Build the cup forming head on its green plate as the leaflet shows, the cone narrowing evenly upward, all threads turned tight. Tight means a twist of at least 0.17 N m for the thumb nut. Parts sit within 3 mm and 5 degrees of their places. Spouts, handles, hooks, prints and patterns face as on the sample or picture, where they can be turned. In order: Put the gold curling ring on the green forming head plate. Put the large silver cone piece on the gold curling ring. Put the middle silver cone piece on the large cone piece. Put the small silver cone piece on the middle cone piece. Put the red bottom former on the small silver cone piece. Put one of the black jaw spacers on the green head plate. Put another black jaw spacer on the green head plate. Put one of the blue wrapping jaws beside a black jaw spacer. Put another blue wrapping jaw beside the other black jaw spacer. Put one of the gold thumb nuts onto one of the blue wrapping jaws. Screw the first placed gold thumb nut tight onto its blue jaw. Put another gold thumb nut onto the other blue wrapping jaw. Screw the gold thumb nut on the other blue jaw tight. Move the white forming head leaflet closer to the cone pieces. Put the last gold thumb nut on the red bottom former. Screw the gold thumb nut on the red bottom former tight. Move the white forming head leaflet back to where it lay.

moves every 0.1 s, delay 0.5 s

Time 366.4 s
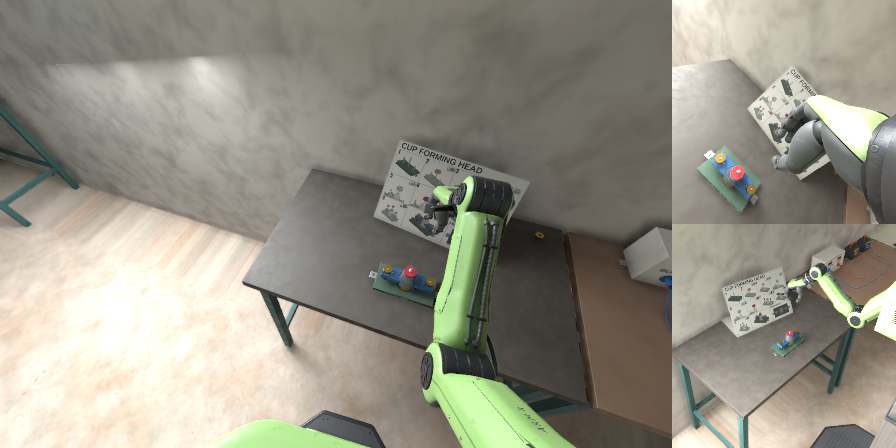C552 R559639360500600500508500600030t515524624i523570625m506569625r490540566e545625273

R500528500e500524498
R500524500e500523499
R500521500e500522500
R500520500e500522500
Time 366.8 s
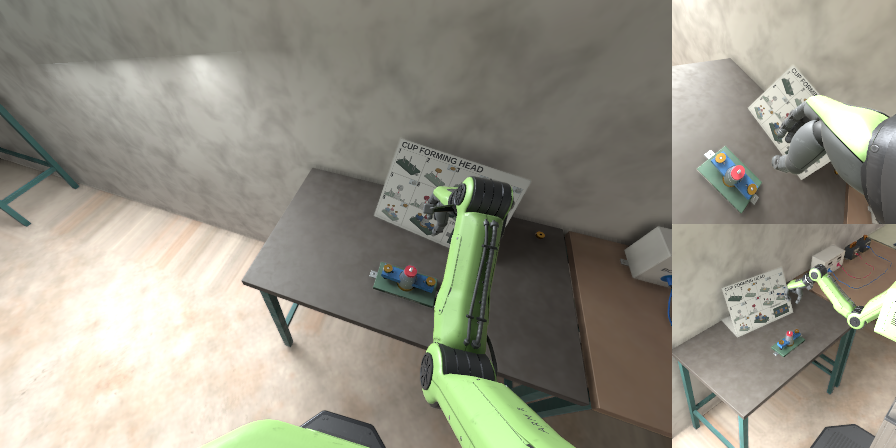C551 R559639360500600500508500600030t515524624i523570625m506569625r490540566e545627273

R500521500e500522500
R500521500e500522500
R500518500e500521502
R500510500e501515503
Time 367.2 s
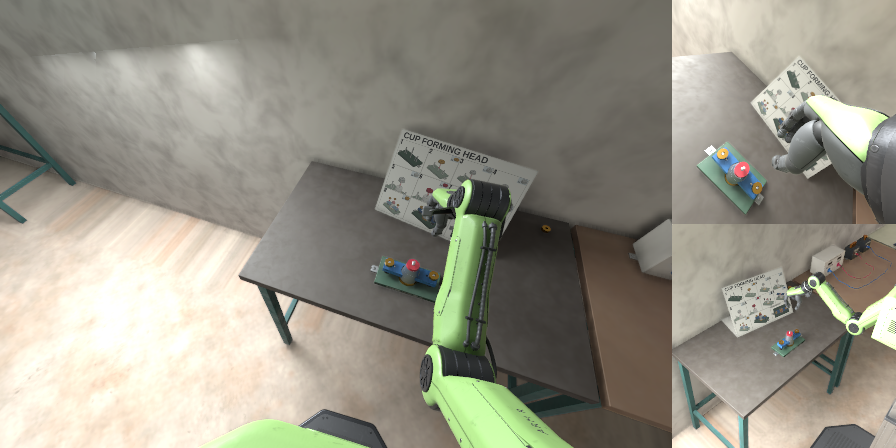C552 R559641360500600500508500600030t515524624i523570625m506569625r490540566e545627272

hold
hold
hold
hold
